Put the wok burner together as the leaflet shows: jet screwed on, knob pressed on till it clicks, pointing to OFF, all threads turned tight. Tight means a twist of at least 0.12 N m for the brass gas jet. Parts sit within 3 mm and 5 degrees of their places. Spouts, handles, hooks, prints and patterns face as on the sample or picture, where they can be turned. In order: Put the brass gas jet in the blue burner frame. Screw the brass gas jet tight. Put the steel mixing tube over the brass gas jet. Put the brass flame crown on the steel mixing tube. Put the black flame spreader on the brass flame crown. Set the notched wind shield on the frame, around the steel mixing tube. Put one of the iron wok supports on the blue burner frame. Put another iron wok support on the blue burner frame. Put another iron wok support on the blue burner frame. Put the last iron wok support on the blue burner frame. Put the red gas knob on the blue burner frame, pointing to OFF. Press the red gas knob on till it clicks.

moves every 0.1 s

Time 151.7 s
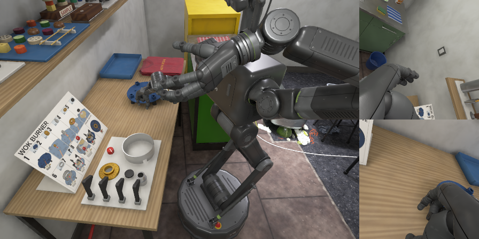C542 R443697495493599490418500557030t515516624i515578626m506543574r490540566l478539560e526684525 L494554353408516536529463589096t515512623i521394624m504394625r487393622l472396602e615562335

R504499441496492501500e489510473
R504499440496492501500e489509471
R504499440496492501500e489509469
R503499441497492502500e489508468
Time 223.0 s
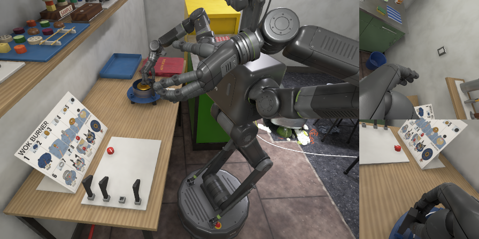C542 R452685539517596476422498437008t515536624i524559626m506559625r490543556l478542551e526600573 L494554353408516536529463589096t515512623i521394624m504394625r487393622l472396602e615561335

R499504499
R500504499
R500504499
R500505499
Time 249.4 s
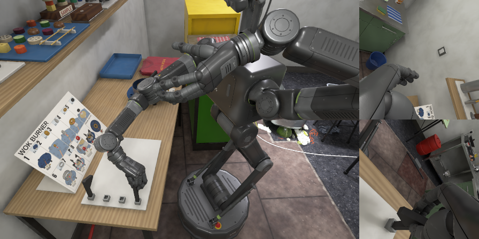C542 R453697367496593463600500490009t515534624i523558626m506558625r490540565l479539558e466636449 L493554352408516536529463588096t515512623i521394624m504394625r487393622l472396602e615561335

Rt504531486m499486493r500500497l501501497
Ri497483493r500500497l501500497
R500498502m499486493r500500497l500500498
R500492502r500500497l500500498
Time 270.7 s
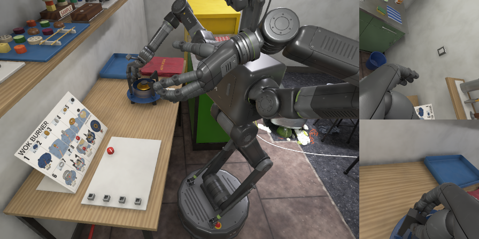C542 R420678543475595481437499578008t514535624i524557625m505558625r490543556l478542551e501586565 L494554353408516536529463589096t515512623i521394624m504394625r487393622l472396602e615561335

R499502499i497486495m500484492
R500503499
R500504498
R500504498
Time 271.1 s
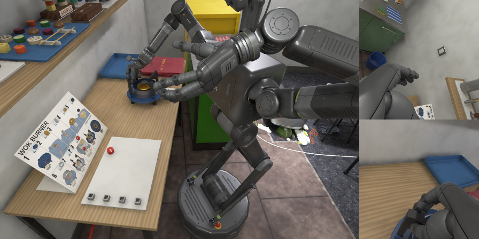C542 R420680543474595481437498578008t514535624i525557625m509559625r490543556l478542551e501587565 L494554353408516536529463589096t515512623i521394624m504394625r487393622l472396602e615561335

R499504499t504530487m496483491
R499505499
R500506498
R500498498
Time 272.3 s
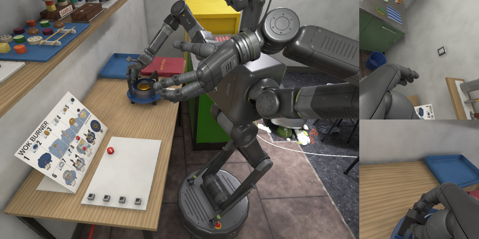C542 R420682543474595481437498578008t514535624i525557625m508558625r490543556l478542551e500588565 L494554353408516536529463589096t515512623i521394624m504394625r487393622l472396602e615561335

R500504499
R499504499
R499504499
R500503499t506531486m497484491
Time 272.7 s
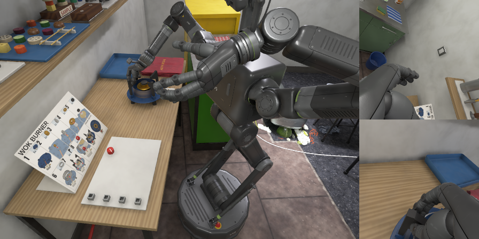C542 R420684543474595481437498578008t514535624i525557625m508558625r490543556l478542551e500590565 L494554353408516536529463589096t515512623i521394624m504394625r487393622l472396602e615561335

R500503498
R500503498
R499504498i496485493m501485492
R500504499
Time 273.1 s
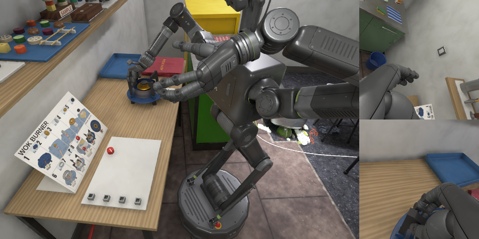C542 R420686543474595481437498578008t515535624i524558626m503557625r490543556l478542551e499591565 L494554353408516536529463589096t515512623i521394624m504394625r487393622l472396602e615561335

R500503499
R500503499
R500503499
R500504499
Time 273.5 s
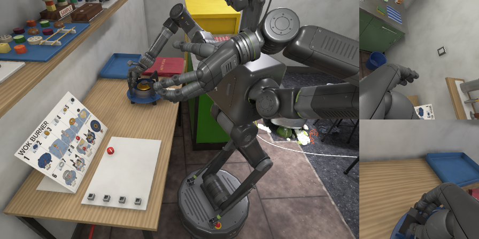C542 R420687543474595481437498578008t515535624i524558625m504557624r490543556l478542551e499592565 L494554353408516536529463589096t515512623i521394624m504394625r487393622l472396602e615561335

hold
hold
R499499499t504530486i497483493m502487493
hold
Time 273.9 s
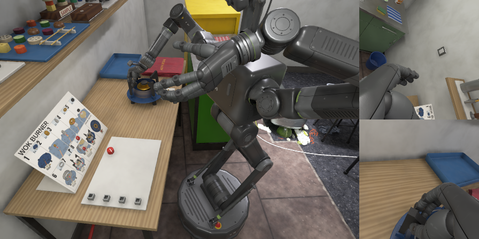C542 R420687543474595481437498578008t515535624i524558625m505557624r490543556l478542551e499592565 L494554353408516536529463589096t515512623i521394624m504394625r487393622l472396602e615561335

hold
hold
hold
hold
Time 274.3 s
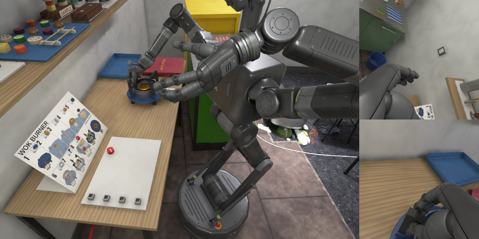C542 R420687543474595481437498578008t516535624i524558625m508558625r490543556l478542551e499592565 L494554353408516536529463589096t515512623i521394624m504394625r487393622l472396602e615561335

Rt501519493i498490496m498491496
R499499498t500503499i500498499m500498499
Rt500499500i500501500m500501500
Rt500499500i500502500m501501500
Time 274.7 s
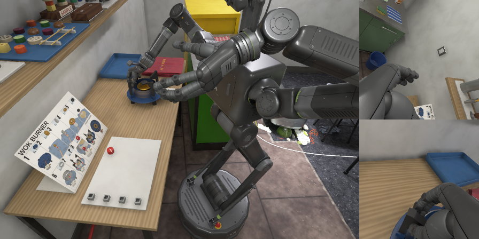C542 R420687543474595481437498578012t515532624i525560625m508560625r490543556l478542551e499592565 L494554353408516536529463589096t515512623i521394624m504394625r487393622l472396602e615561335

Rt500499500i500502500m500502500
R499498499t500498500i500502500m500502500
R500490499t500493500i499507500m500507500r500498502l500499502
R500481499t500488500i499512500m499512500r500499504l500499503
R499474499500499500500t500487500i499514500m499514500r500498507l501498506
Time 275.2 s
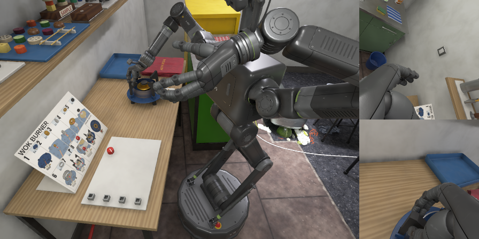C542 R420683543474595481437498578026t515526624i524567625m508567625r490542558l478541552e500590565 L493554353408516536529463589096t515512623i521394624m504394625r487393622l472396602e615561335

R499473497500497500500l500500504
R498474491500494500500m499505500r500500504l500500502
R497476483500490500500r500500502l500500502
R495486475500486499500r500500502
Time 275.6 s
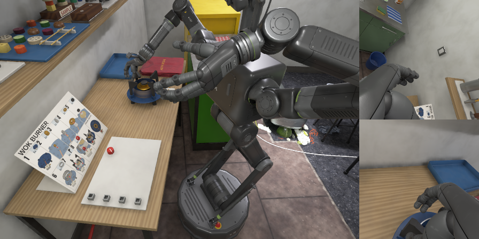C542 R420673540475595479431498573044t515517624i524576625m507577625r490541563l478540557e503583564 L494554353408516536529463589096t515512623i521394624m504394625r487393622l472396602e615561335

R494498468500483499500
R493508461500481500500r500500502l501500501
R493512455499480500500r500499501l501500501
R492514451499480500500r500499501
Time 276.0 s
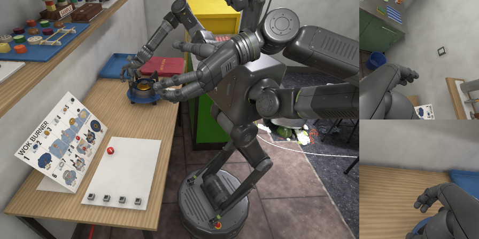C542 R418675525482595474416499553045t515517624i524577625m507577625r490541566l479540558e500587564 L494554353408516536529463589096t515512623i521394624m504394625r487393622l472396602e615561335

R492515447500479500500l500499501
R491516444500479500500
R491517444500480500500
R491517445499480500500
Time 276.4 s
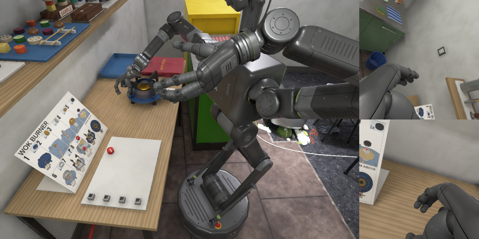C542 R415681504490595470404499528045t515517624i524577625m507577625r490540566l478539559e493605564 L494554353408516536529463589096t515512623i521394624m504394625r487393622l472396602e615561335

R491517444499479500500
R490516444500479500500
R491517444500480500500
R491517443500480500500
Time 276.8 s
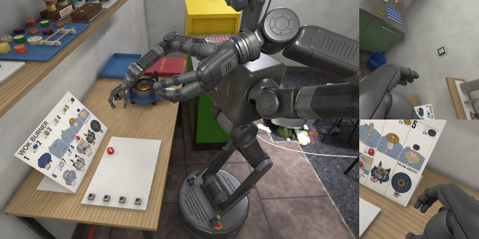C542 R413687485499595468400500504045t515517624i524577625m507577625r490540566l478539559e487629558 L494554353408516536529463589096t515512623i521394624m504394625r487393622l472396602e615561335

R491517444500479500500
R491516444500479501500
R491516444500479501500
R492516446500480500500
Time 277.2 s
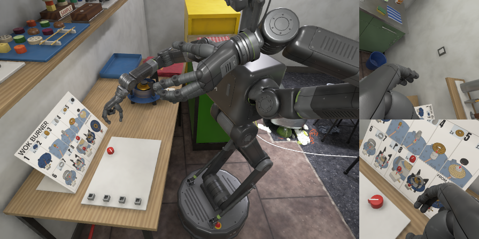C542 R409695460509594469404500472045t515517624i524577625m507577625r490540566l478539559e478645544 L493554353408516536529463589096t515512623i521394624m504394625r487393622l472396602e615561335

R492516447500480500500
R493515452500480500500
R494513458500481501500
R494512465500484501500
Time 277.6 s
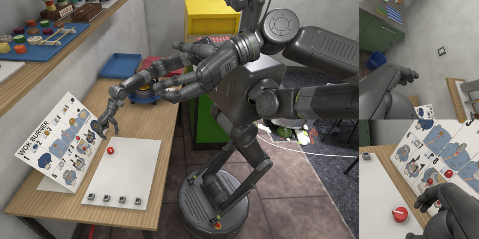C542 R407701441518594472415500447045t515517624i524577625m507577625r490540566l478539559e470652527 L493554353408516536529463589096t515512623i521394624m504394625r487393622l472396602e615561335

R496512470500488500500
R497514478500492500500
R498515487500494500500
R499511495
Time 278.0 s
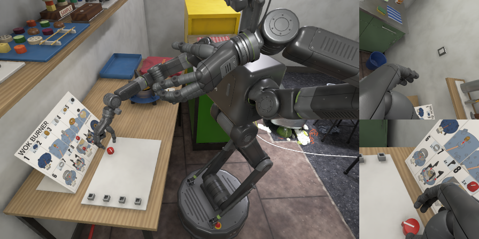C542 R406707432522594475423501436045t515517624i524577625m507577625r490540566l478539559e467654516 L493554353408516536529463588096t515512623i521394624m504394625r487393622l472396602e615561335

hold
hold
hold
hold
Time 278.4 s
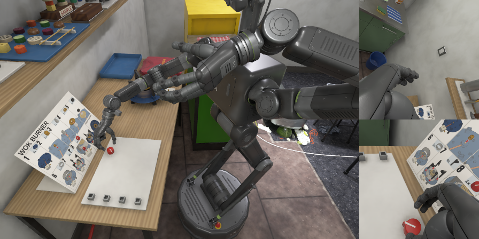C542 R406708431522594475424501436045t515517624i524577625m507577625r490540566l478539559e467655516 L493554353408516536529463588096t515512623i521394624m504394625r487393622l472396602e615561335

hold
hold
R500500502
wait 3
R500506500
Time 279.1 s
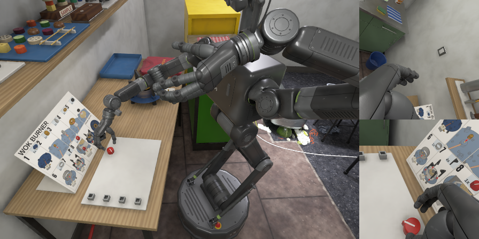C542 R406708432521594475423500436045t515517624i524577625m507577625r490540566l478539559e467655516 L493554353408516536529463588096t515512623i521394624m504394625r487393622l472396602e615561335

R500513501500500501500
R500518501
R499517501
R499514500
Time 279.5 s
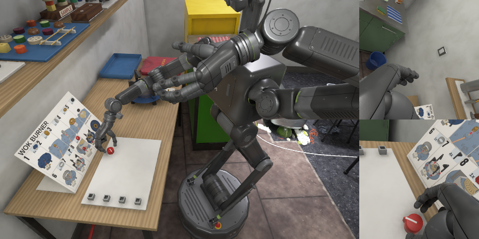C542 R405714432521595475423500436045t515517624i524577625m507577625r490540566l478539559e468657515 L493554353408516536529463588096t515512623i521394624m504394625r487393622l472396602e615561335

R500512500
hold
hold
R500499500
hold
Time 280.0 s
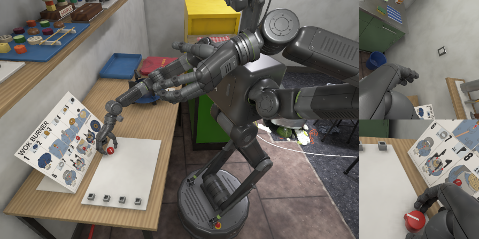C542 R405717432521595475423500436045t515517624i524577625m507577625r490540566l478539559e468658513 L493554353408516536529463588096t515512623i521394624m504394625r487393622l472396602e615561335

hold
Rt500505500i500495500m500495500
hold
Rt500505500i500495500m500495500
R500500501t500504500i500495500m500495500
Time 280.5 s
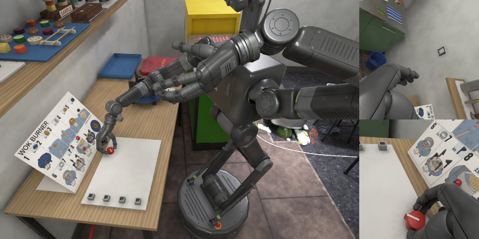C542 R405717432521595475423500436034t515522624i524571625m506571625r490540566l478539559e468658513 L493554353408516536529463588096t515512623i521394624m504394625r487393622l472396602e615561335

Rt500504500i500495500m500495500
Rt500504500i500495500m500495500
Rt500505499i500497499m500498499
Rt501519495i499492497m499493497r500500498l501501498
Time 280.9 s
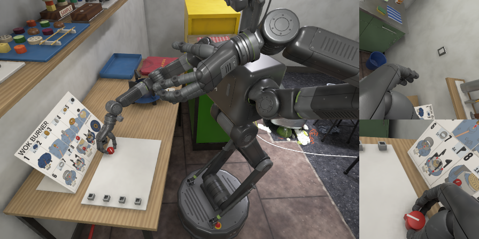C542 R405717432521595475423500436030t515523625i524568625m506568625r490540566l478539559e468658513 L493554353408516536529463588096t515512623i521394624m504394625r487393622l472396602e615561335

Rt503531490i498486496m499487495r500500497
Rt503533488i498484495m499485494r500500497l501500497
R500495500t503533488i498483495m500485494r500500497l500500498
R500487500i497482495m500484494r500500497l500500498
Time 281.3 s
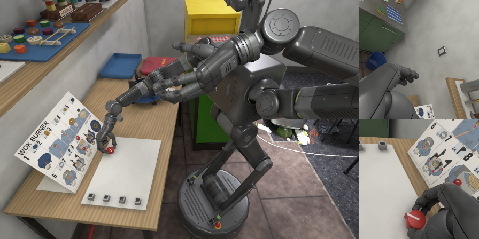C542 R406717432521595475423500436027t515525624i524567625m506568625r490540562l479540556e468658514 L493554353408516536529463588096t515512623i521394624m504394625r487393622l472396602e615561335

R503481505499499500500r500500497l500500498
R509481515499498500500r500500497l501501498
R517484528500496500500e507488535
R523484538500493500500r500501497l500501498
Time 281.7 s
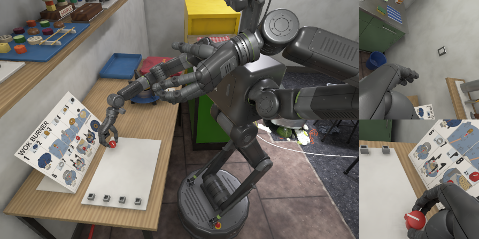C542 R409710439521595476426499433027t515525624i524567626m506567625r490540559l479540554e469655521 L493554353408516537529463588096t515512623i521394624m504394625r487393622l472396602e615562335

R527483545500491500500
R530484548500491499500
R531484549500491499500t504533487r499501499l500501498
R531485550500492499500
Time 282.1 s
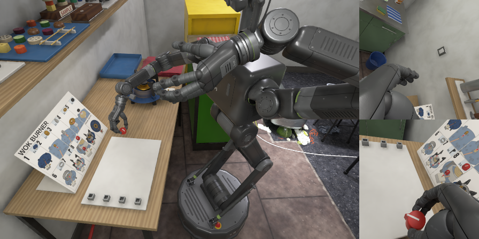C542 R421704458524595479434499425027t515525624i524567626m506567625r490541557l478541552e476647540 L493554353408516537529463588096t515512623i521394624m504394625r487393622l472396602e615562335

R530484550500492500500
R530485550500492500500r500501499
R530485549500491499500
R530485549500492499500
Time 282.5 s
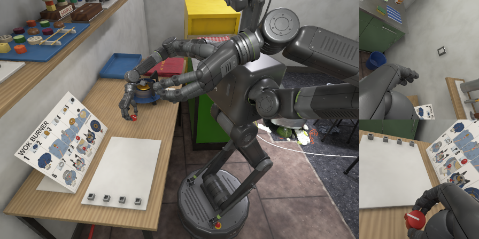C542 R433698478526595481443499418027t515525624i524567626m506568625r490542556l478542551e486633556 L494554353408516537529463588096t515512623i521394624m504394625r487393622l472396602e615562335

R530484549500492499500
R530485550500492500500
R529485548500492499500
R529484549500492499500e512435504
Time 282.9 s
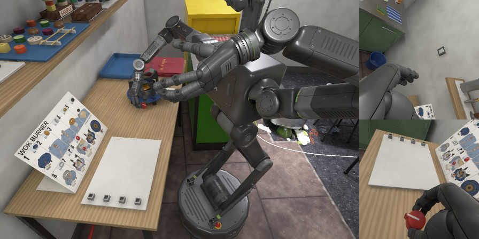C542 R445692498528595484452500412027t515525624i524567626m506568625r490542556l478542551e492607564 L494554353408516536529463589096t515512623i521394624m504394625r487393622l472396602e615562335

R529484548500492499500e516449502
R529484548499492500500e522465504
R530485548500492500500e528475506
R530484549500492500500e532483508
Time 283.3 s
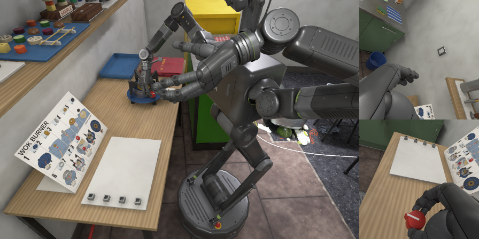C542 R456686518529595487461499408027t515525624i524567626m506568625r490542556l478542551e501591566 L494554353408516536529463589096t515512623i521394624m504394625r487393622l472396602e615562335

R530484549500491499500e533489508
R530485549500491499500e534494508
R530487549500491499500e533498507
R530489549501491499500e530500506
